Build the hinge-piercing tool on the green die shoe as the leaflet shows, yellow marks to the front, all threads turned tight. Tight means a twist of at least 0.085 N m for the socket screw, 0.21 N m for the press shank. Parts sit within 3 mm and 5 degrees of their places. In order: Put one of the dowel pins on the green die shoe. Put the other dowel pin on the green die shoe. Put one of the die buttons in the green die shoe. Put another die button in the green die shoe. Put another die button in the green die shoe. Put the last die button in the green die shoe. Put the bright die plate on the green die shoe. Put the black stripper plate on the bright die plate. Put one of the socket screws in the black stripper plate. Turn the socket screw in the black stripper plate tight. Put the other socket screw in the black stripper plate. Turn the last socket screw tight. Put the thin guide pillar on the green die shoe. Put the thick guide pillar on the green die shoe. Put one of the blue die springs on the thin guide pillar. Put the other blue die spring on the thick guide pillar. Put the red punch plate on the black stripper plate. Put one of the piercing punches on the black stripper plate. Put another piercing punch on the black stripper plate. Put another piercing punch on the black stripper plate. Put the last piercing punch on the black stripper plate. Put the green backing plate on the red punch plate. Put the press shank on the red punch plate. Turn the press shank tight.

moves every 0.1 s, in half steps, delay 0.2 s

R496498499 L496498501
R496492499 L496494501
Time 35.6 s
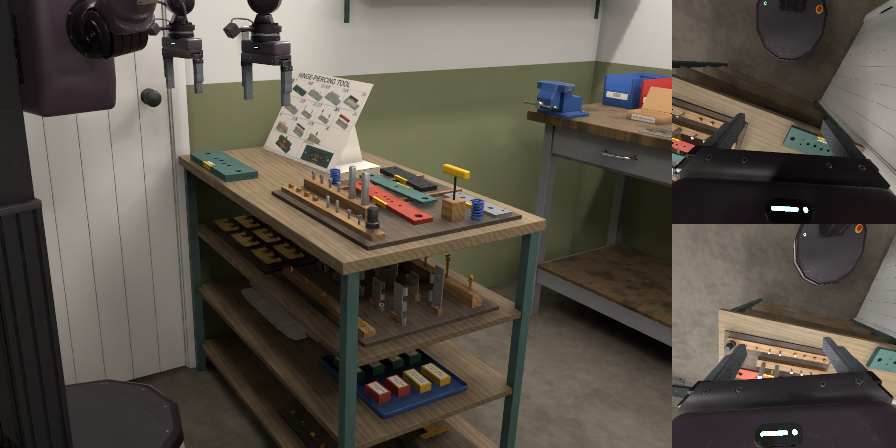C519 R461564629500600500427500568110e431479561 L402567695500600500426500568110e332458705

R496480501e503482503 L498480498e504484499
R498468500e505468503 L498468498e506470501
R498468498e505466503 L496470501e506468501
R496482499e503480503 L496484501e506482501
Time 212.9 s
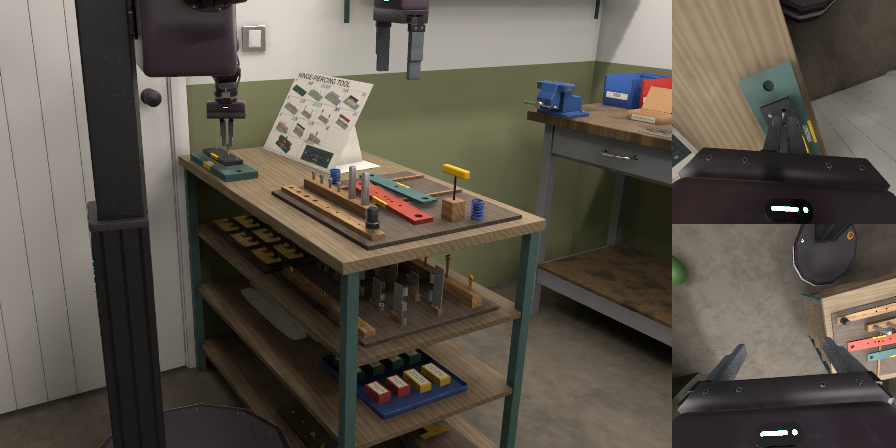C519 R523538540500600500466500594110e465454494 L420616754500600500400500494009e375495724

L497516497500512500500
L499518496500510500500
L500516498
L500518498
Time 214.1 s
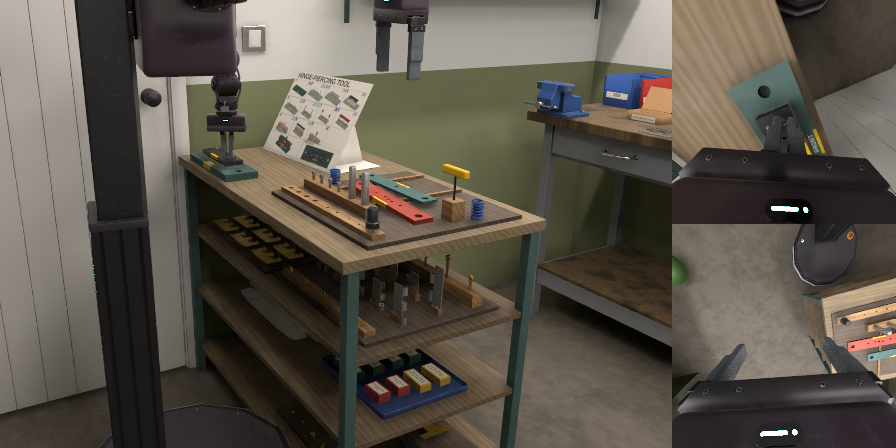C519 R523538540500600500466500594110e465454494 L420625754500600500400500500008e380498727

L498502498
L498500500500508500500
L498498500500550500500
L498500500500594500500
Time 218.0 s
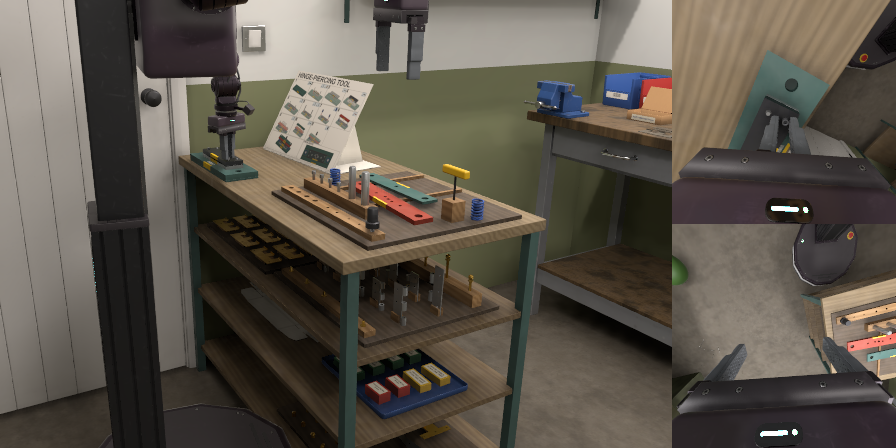C519 R523537540500600500466500594110e465454494 L420626754500600500439500421015e382497727

hold
hold
L498498498500450500500
L498498498500400500500
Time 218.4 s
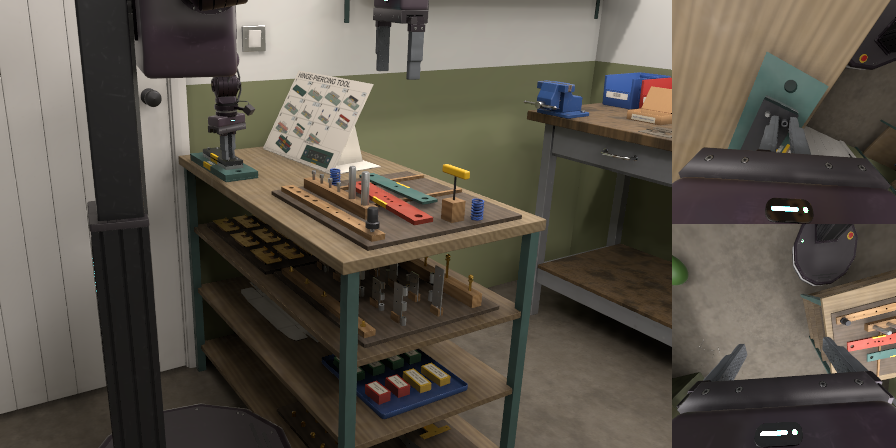C519 R523537540500600500466500594110e465454494 L420626754500600500439500421015e382496727

L500498498500384500500
L500498498500384500500
L500498498500384500500
L500500498500382500500
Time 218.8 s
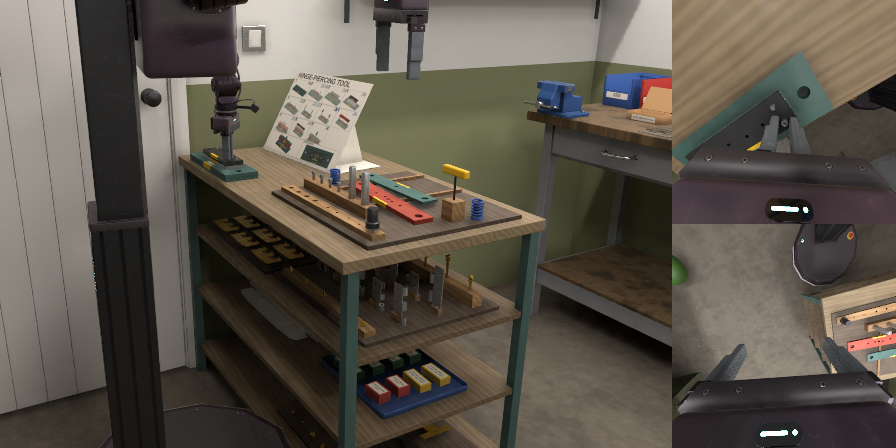C519 R523537540500600500466500594110e465454494 L420626754500600500505500400015e382496727

L498500498500382500500
L498498498500384500500
L498498498500384500500
L499498496500384500500
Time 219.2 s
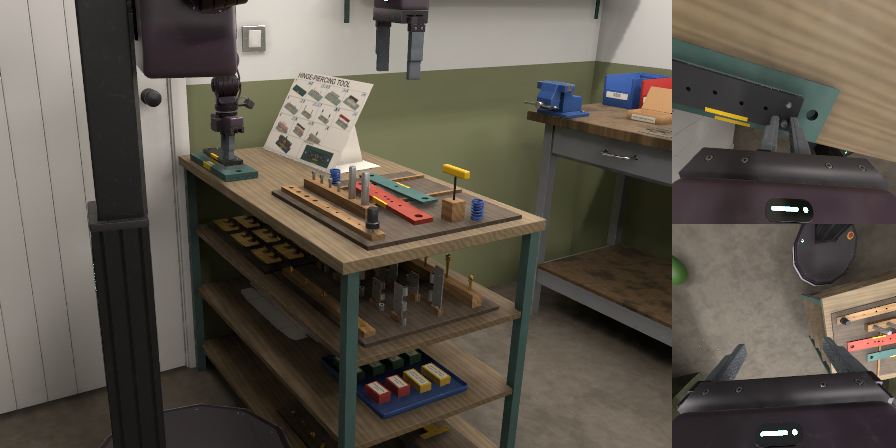C519 R523537540500600500466500594110e465454494 L420626754500600500581499441015e382497727

L500498498500382502500
Re504500501 L498498498500382502500e496508499
L500498498500382500500
L500498500502384500500
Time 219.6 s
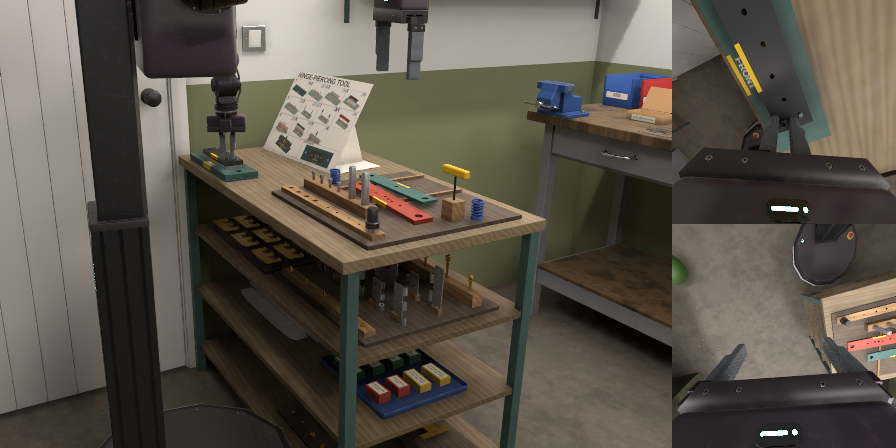C519 R523537540500600500466500594110e465454494 L420626754500600500596500526015e381497727

L495500497500384500500
L499498496500382500500
L500498498500382500500
L500498498500384500500
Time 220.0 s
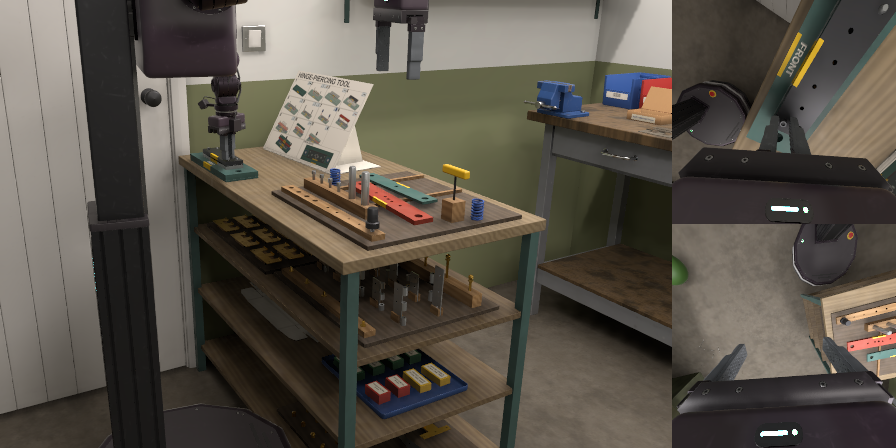C519 R523537540500600500466500594110e465454494 L420626754500600500540500592015e381497727

L500498498500384500500
L500498498500382500500
L500498498500382500500
L500498498500382500500
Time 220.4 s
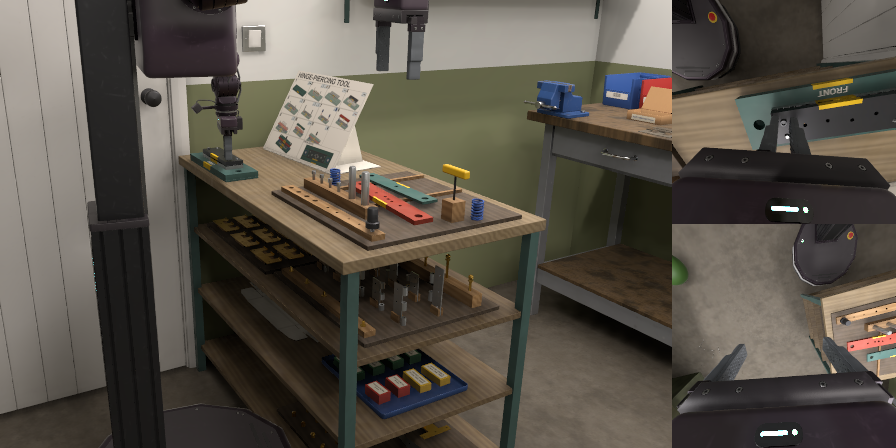C519 R523537540500600500466500594110e465454494 L420626754500600500453500588015e381497727

L498498498500382500500
L498498498500392500485
Re504500501 L498498498502434500500e495506497
L500498498502478500500
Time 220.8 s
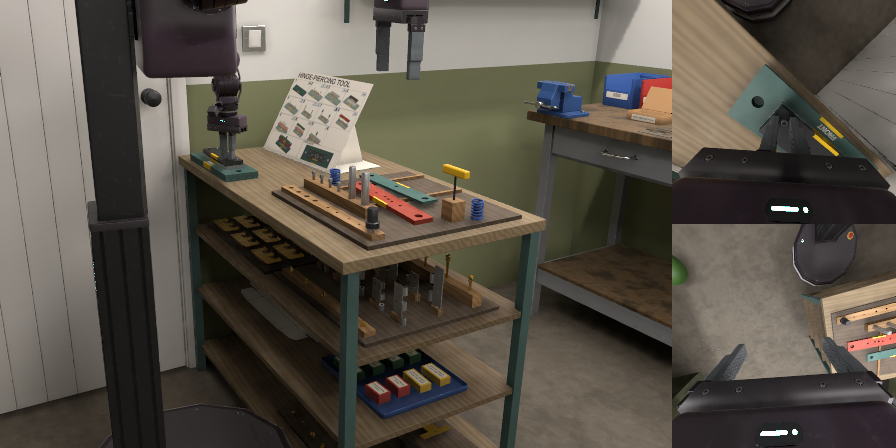C519 R523538540500600500466500594110e465454494 L420626754500600500402500519015e381498727

L500498498500496498500
L497500497
hold
hold
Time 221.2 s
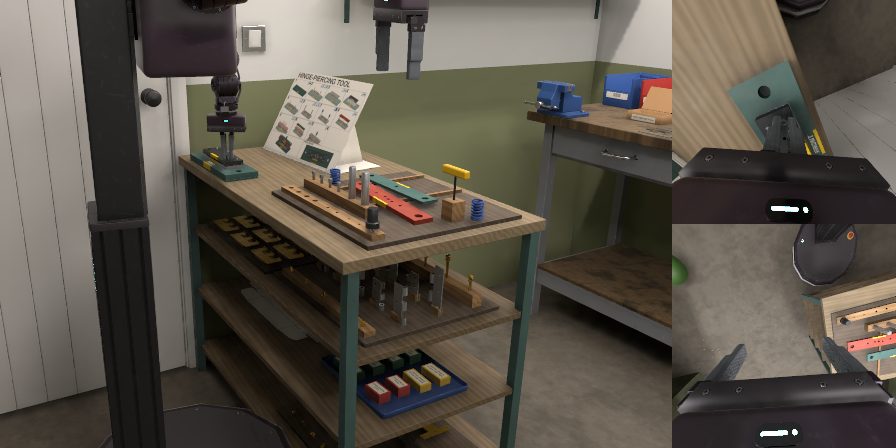C519 R523537540500600500466500594110e465454494 L420626754500600500400500499008e380498727

hold
L500500498500550500500
L500500498500600500500
L500500498500616500500
L500500498500616500500
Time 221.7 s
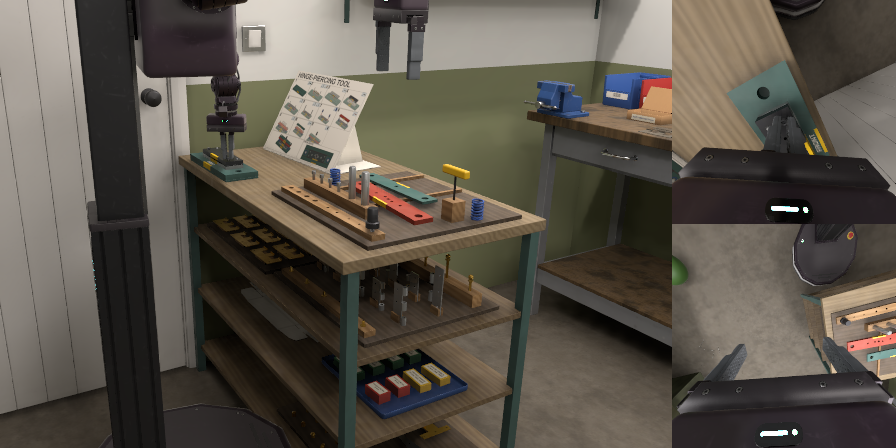C519 R523538540500600500466500594110e465454494 L420626754500600500403500525008e380498727

L498500498500618500500
L498500498502618500500
L498500498502616500500
L498500498500616500500
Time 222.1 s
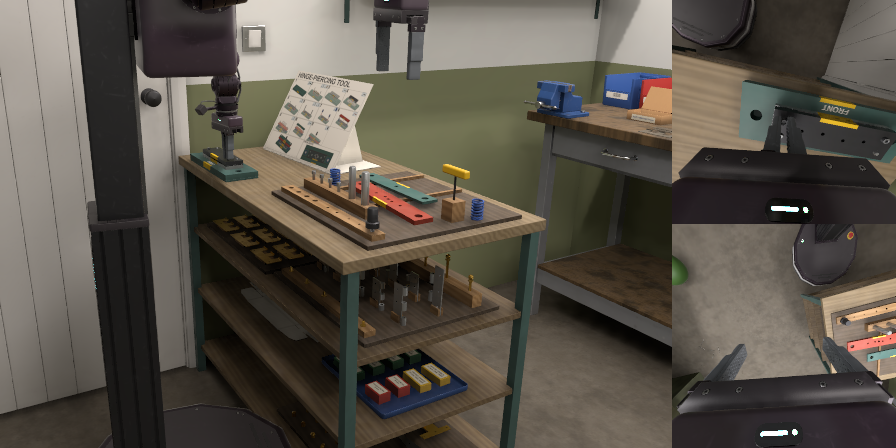C519 R523538540500600500466500594110e465454494 L420626753500600500459500591008e381497727

L498500500500618500500
L498500500502618500500
L498500500502616500500
L498500500502616500500
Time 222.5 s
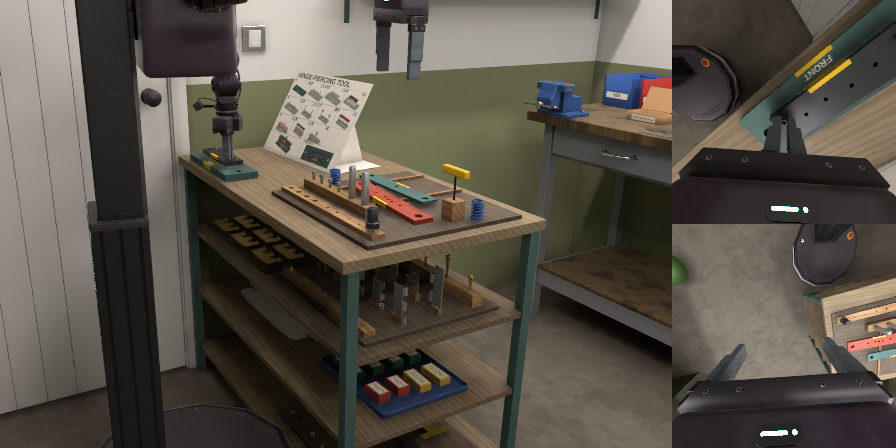C519 R523538540500600500466500594110e465454494 L420626753500600500546500589008e382497727

Re504500501 L498500502502616500500e498506498
L498500502502618500500
L498500502502618500500
L498500502502616500500
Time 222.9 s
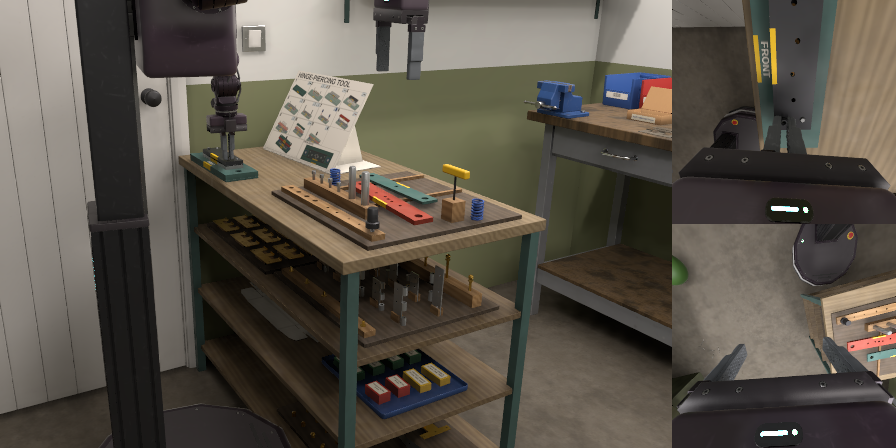C519 R523538540500600500466500594110e466454494 L420626753500600500598500520008e381497727

L500500502500616500500
L500500502500618500500
L500500502502618498500
L500500502502616498500
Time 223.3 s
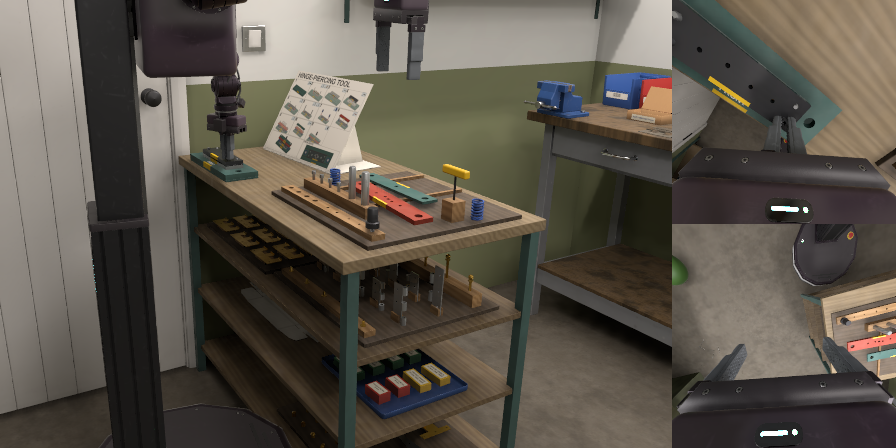C519 R523538540500600500466500594110e466454494 L420626753500600500577500436008e382497727

L500500502502616500500
L502500500500616500500
L502500500500618500500
L502500500500610498510
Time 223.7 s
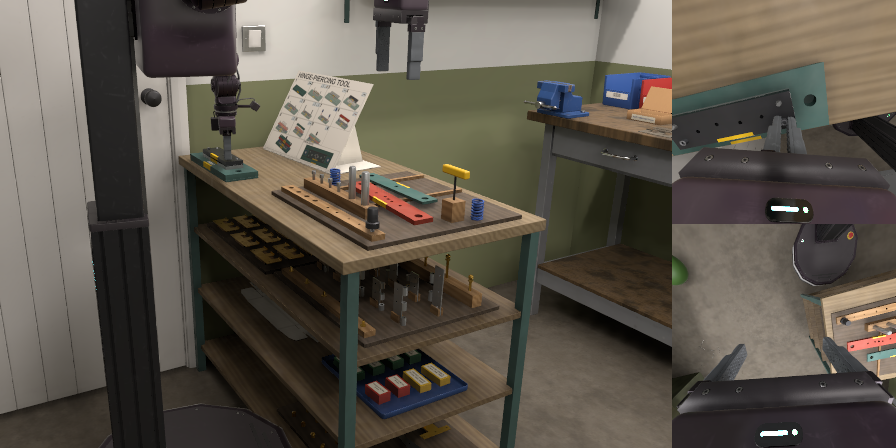C519 R523538540500600500466500594110e466454494 L420626753500600500498500400008e382496728

L502500500500568498507
hold
hold
L498500498500500500500
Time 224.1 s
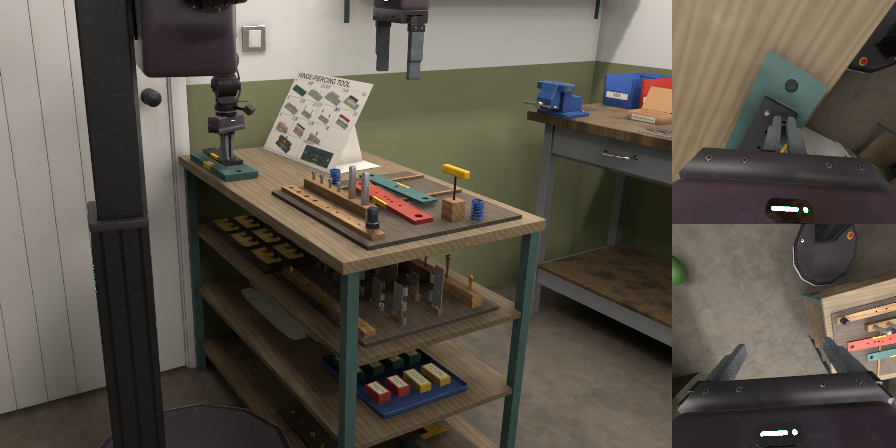C519 R523538540500600500466500594110e466454494 L420626754500600500439500421018e383496728

L497498497
L497498497
hold
hold
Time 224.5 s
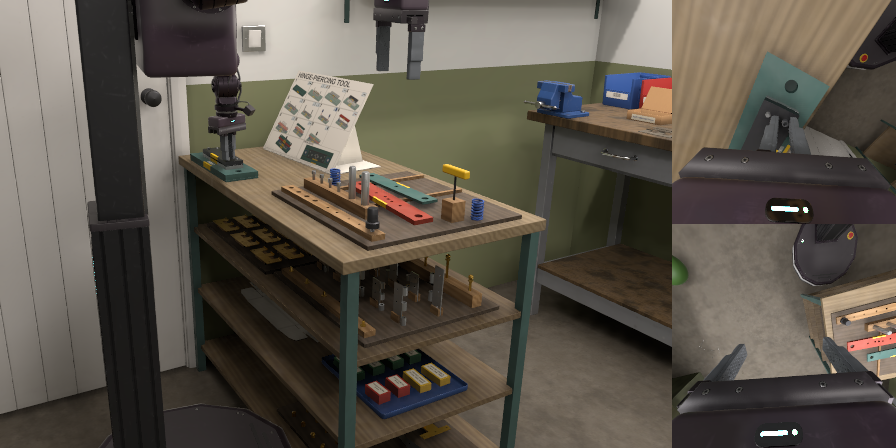C519 R523537540500600500466500594110e465454494 L420626754500600500438500421015e383496728

hold
hold
L500498498500450500500
L500498498500400500500
L498498498500384500500
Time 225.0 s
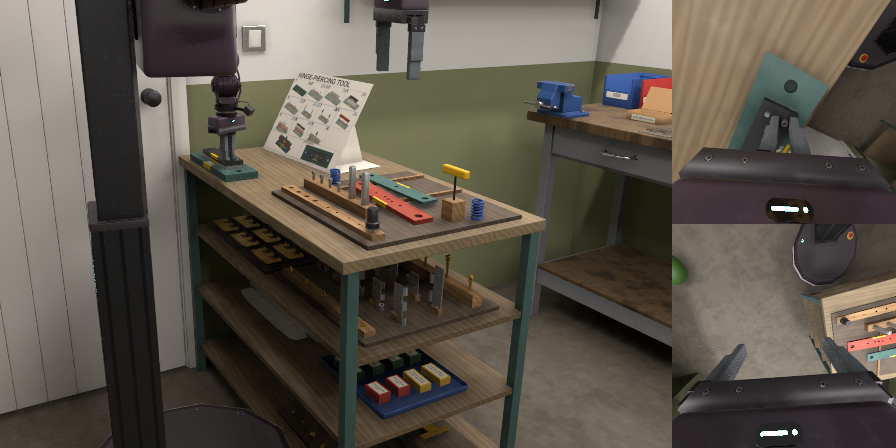C519 R523537540500600500466500594110e465454494 L420626754500600500451500413015e383496728

L498498498500384500500
L498498498500382500500
L500498498500382500500
L500498498502384500500
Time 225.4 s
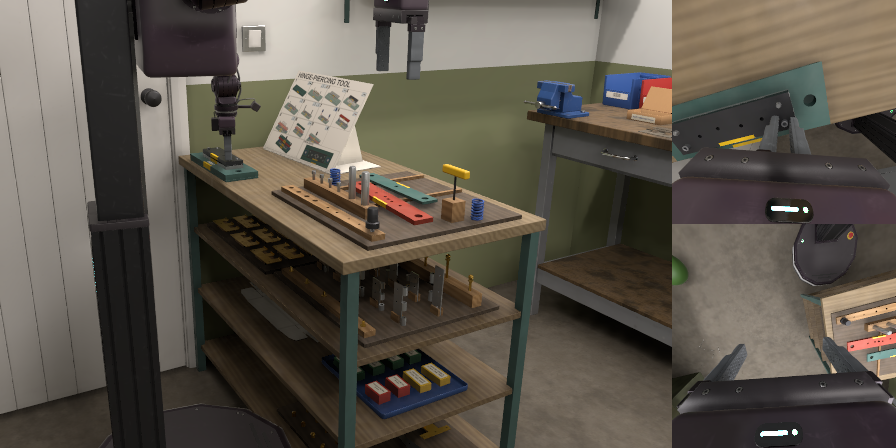C519 R523537540500600500466500594110e465454494 L420626754500600500537500407015e383496728

L500498498500384500500
L500498498500382500500
L500498498500382500500
L500498498500384500500
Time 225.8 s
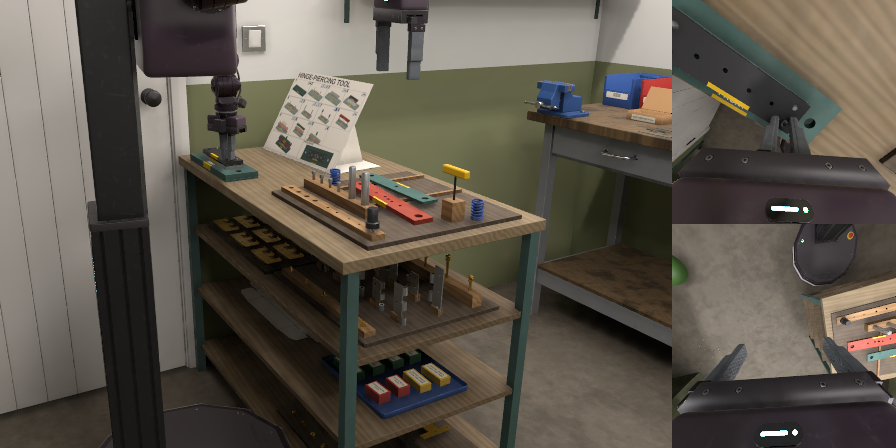C519 R523537540500600500466500594110e465454494 L420626754500600500596500471015e383496728

L498498498500382500500
L498500498500382500500
L500498498500384500500
L500498498500384500500e494506499
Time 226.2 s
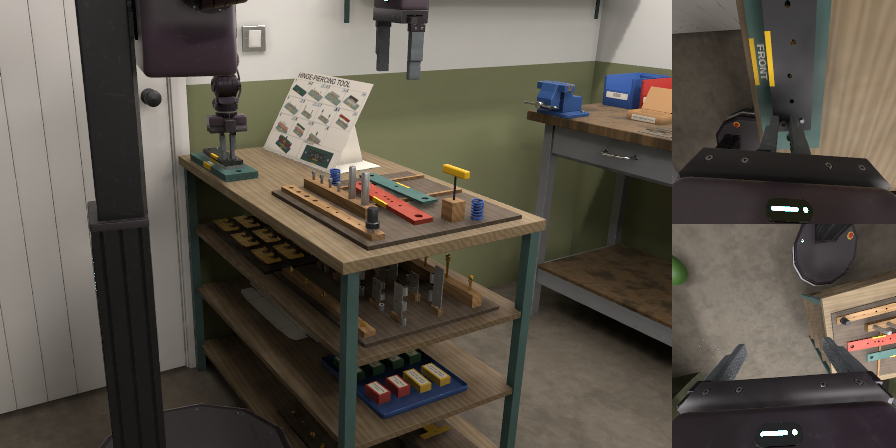C519 R523537540500600500466500594110e465454494 L420626754500600500582500557015e382496728

L497498497500382500500
L500498498500382500500
L498498498500384500500
L500500498500384500500
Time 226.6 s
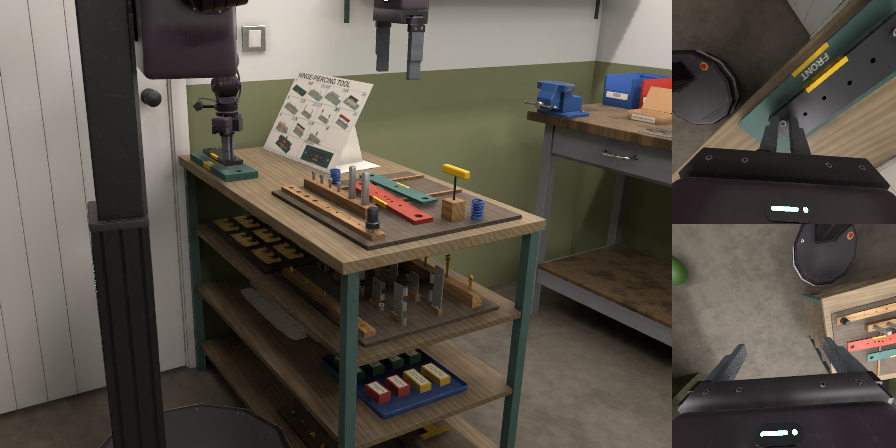C519 R523537540500600500466500594110e465455494 L420626754500600500507500600015e382497727

L500498498500384500500
L500498498500382500500
L498498498500382500500
L497498497500384498500
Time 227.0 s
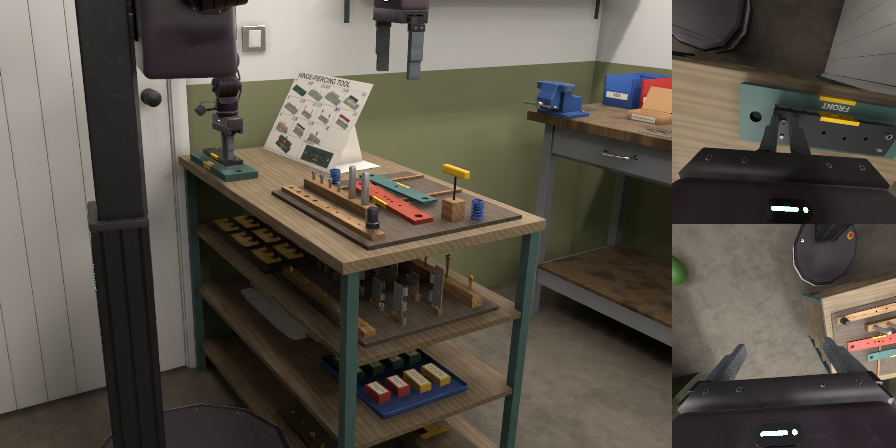C519 R523537540500600500466500594110e465455494 L420626754500600500426500568015e382497727

L500498498500392498485
L500498498500432500500
L500500498500476500500
hold
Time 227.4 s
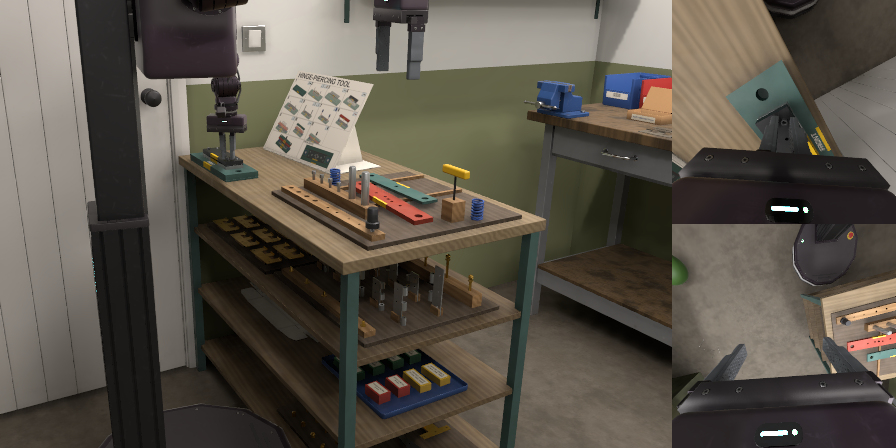C519 R523537540500600500466500594110e465455494 L420626754500600500400500501015e382497727

L498498498
hold
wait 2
L500498498500550500500
L500498498500600500500
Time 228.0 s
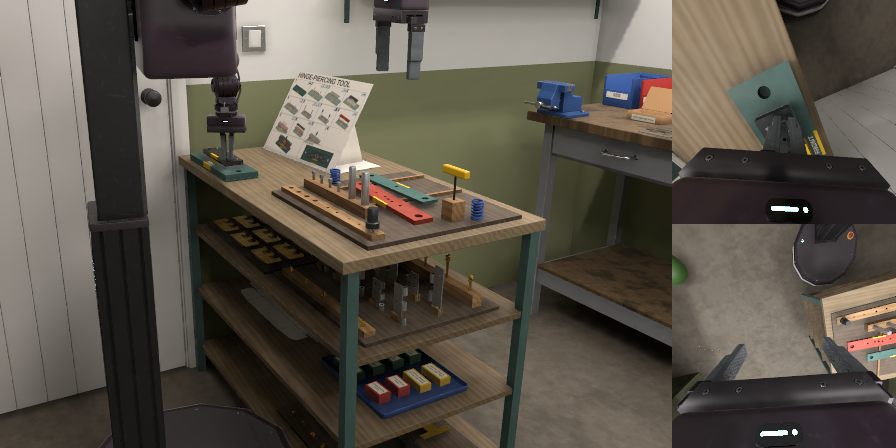C519 R523537540500600500466500594110e465455494 L420626754500600500400500500009e382497727

L500498498500616500500
L500498498500616500500
L498498498500616500500
L498498498502618500500
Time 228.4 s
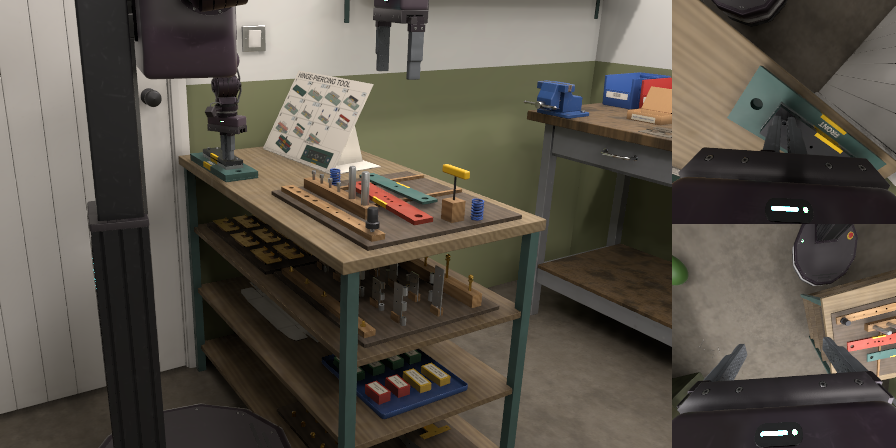C519 R523538540500600500466500594110e465455494 L420626754500600500424500565009e382497727

L498498498502618500500
L498498498500616500500
L498498500500616500500
L498498500502616500500
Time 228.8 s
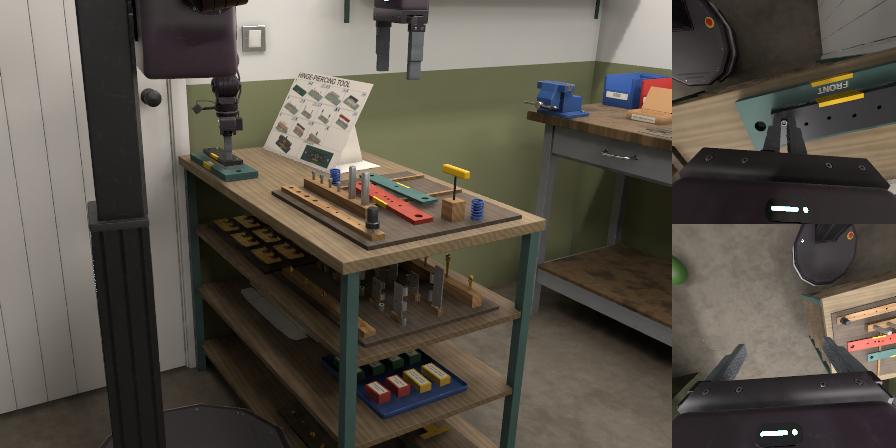C519 R523538540500600500466500594110e465455494 L420626753500600500503500600008e383496728

L498498500502616500500
L498498500502618500500
L498498502502618500500
L498498502502616500500
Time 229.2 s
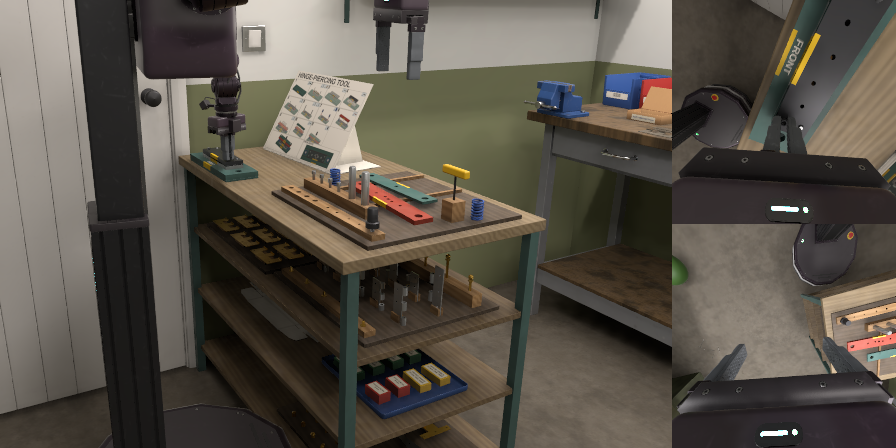C519 R523538540500600500466500594110e465455494 L420626753500600500580500560008e383496728

L498498502502616500500
L498498502502618500500
L500498502502618500500e498504500
L500498502502616500500
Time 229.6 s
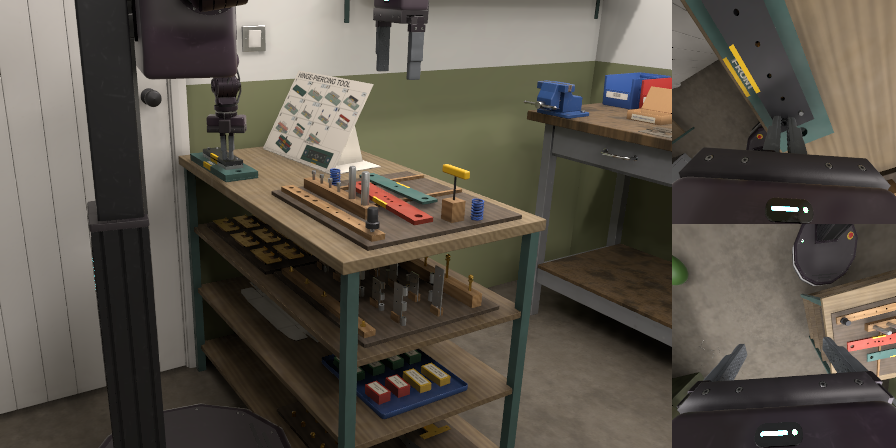C519 R523538540500600500466500594110e465455494 L420626753500600500597500475008e384496728

L500498502502616500500
L500498502500616500500
L500498502500616500500
L502498500500618498500
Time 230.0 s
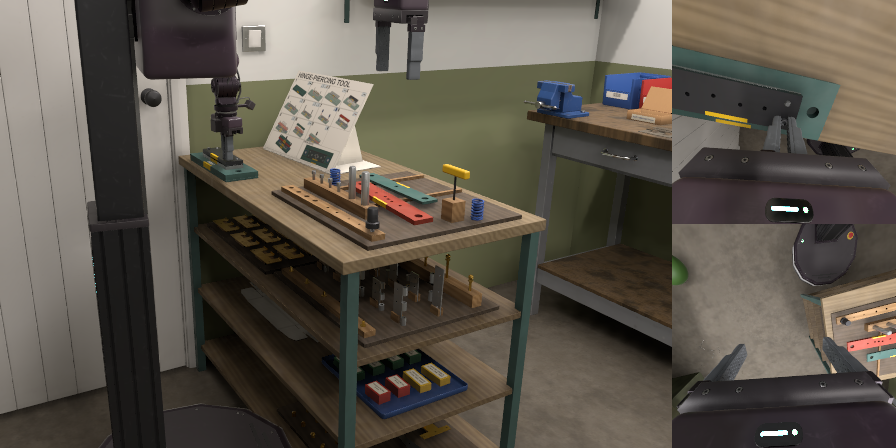C519 R523537540500600500466500594110e465455494 L420626753500600500541500409008e383496728

L502498500502618498500
L502498500502610498510
L502498500500568500507
hold
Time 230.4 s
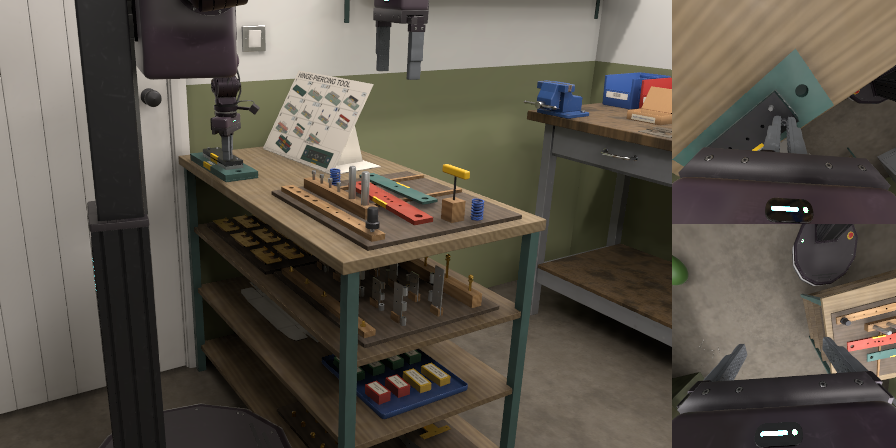C519 R523537540500600500466500594110e465455494 L420626754500600500455500410008e384495728

hold
L497500497500500500500
hold
hold
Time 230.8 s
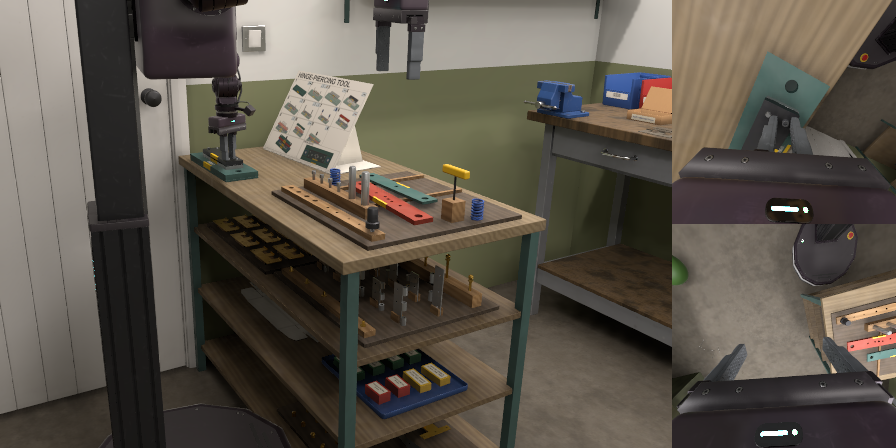C519 R523538540500600500466500594110e465455494 L420626754500600500439500421015e384496728

hold
hold
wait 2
L500498498500450500500
L500498498500400500500
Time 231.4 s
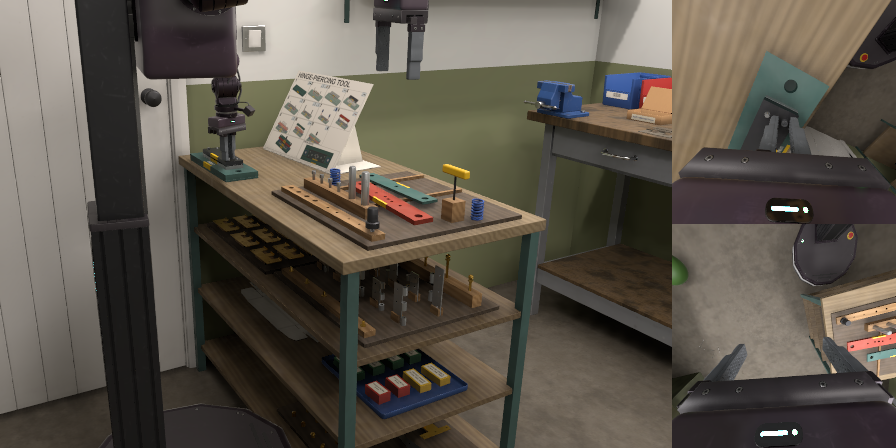C519 R523538540500600500466500594110e465455494 L420626754500600500438500421015e384496728

L498498498500384500500
L498498498500384500500
L500498498502382500500
L500498498502382500500
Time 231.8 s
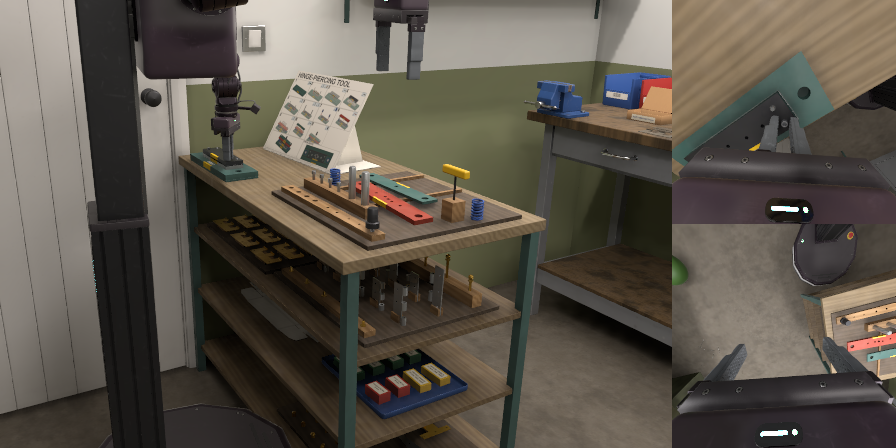C519 R523538540500600500466500594110e465455494 L420626754500600500504500400015e384496728

L498498498500384500500e494506499
L498498498500384500500
L502498498500382500500
L497500497500382500500
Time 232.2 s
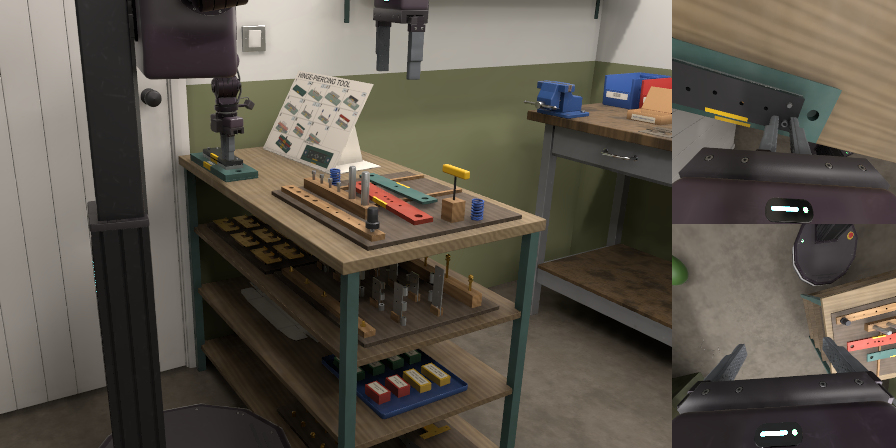C519 R523538540500600500466500594110e465455494 L420626754500600500581500441015e383496728

L500498498502382500500
L500498498502384500500
L500498498500384500500
L498498498500384500500
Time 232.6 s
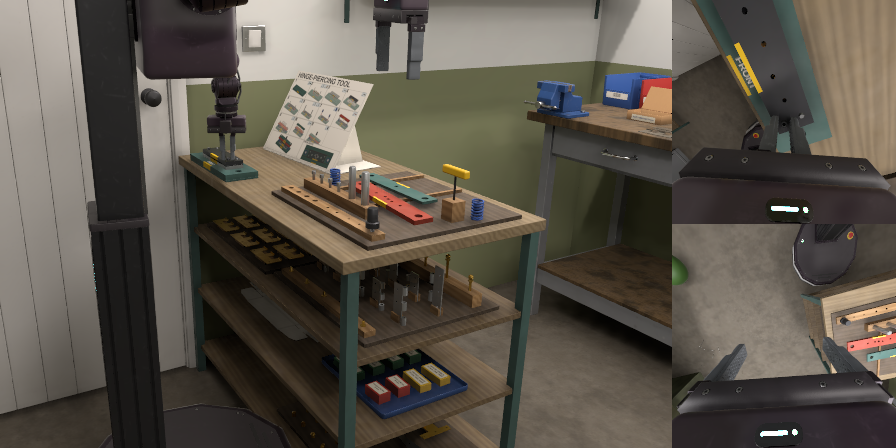C519 R523537540500600500466500594110e465455494 L420626754500600500596500527015e383496728

L498498498500382500500
L500498498500382498500
L500498498500384498500
L500498498500384500500
